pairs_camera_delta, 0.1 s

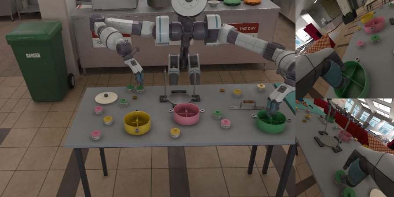R -55 -107 1947, 14 85 51, 46 40 -79, 11, tips 21 36 153, 23 80 155, 8 54 93. L 673 78 1560, -1 86 50, 78 -31 54, 14, tips 21 -34 153, 23 -82 154, 9 -54 93. Camera 1001, -4 -85 -53

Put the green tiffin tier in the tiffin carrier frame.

R: position x=+0 y=+0 z=+0 grip=-1 thumb thumb_x=+0 thumb_y=+0 thumb_z=+0 index index_x=+0 index_y=+0 index_z=+0 middle middle_x=+0 middle_y=+0 middle_z=+0 | L: position x=+0 y=+3 z=+2 rotation rx=-0.1 ry=+0.0 rz=-0.1 grip=-1 thumb thumb_x=+0 thumb_y=+0 thumb_z=+0 index index_x=+0 index_y=+0 index_z=+0 middle middle_x=+0 middle_y=+0 middle_z=+0
